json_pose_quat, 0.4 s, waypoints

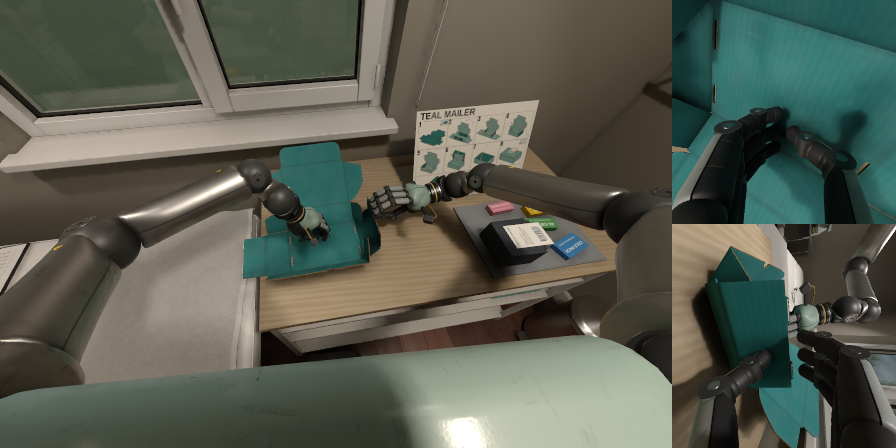R 537 -164 127, -11 96 -26, -3 26 97, 30, tips 0 -25 145, 23 23 147, 0 23 147, -23 24 147. L 536 16 24, 13 -35 -93, -32 87 -37, 4, tips 0 11 144, 23 -10 147, 0 -11 147, -23 -10 147. Base. Head -5 55. Camera 124 -7 670, 57 -5 -82, -9 -100 0
{"right": {"position": [0.537, -0.164, 0.127], "rotation": [0.035, 0.043, -0.793, -0.607], "gripper": 0.030, "thumb": [0.000, -0.025, 0.145], "index": [0.023, 0.023, 0.147], "middle": [0.000, 0.023, 0.147], "ring": [-0.023, 0.024, 0.147]}, "left": {"position": [0.536, 0.016, 0.024], "rotation": [0.033, -0.173, 0.967, -0.185], "gripper": 0.004, "thumb": [0.000, 0.011, 0.144], "index": [0.023, -0.010, 0.147], "middle": [0.000, -0.011, 0.147], "ring": [-0.023, -0.010, 0.147]}, "base": [0.000, 0.000, 0.000], "head": [-0.087, 0.961]}

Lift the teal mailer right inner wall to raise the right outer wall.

{"right": {"position": [0.531, -0.110, 0.124], "rotation": [0.038, 0.040, -0.741, -0.669], "index": [0.023, 0.024, 0.147], "middle": [0.000, 0.024, 0.147], "ring": [-0.023, 0.025, 0.147]}, "left": {"position": [0.534, 0.014, 0.014], "rotation": [0.031, -0.178, 0.965, -0.188], "gripper": 0.014, "thumb": [0.000, 0.022, 0.149]}, "head": [-0.070, 0.957]}
